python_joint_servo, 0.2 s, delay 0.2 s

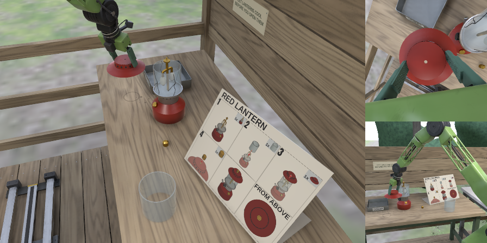R joints -16 38 101 0 22 0, 903 250 230, 32 10 -94, 29 -96 0, 89. Torso joints 632. Camera 368 -642 800, 52 54 -66, 72 -69 0
arm.servo_j([-0.288, 0.657, 1.757, 0.008, 0.387, -0.009])
arm.gripper.move(0.089)
torso.move(0.632)

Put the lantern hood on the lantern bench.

arm.servo_j([-0.305, 0.752, 1.816, 0.009, 0.227, -0.005])
arm.gripper.move(0.080)
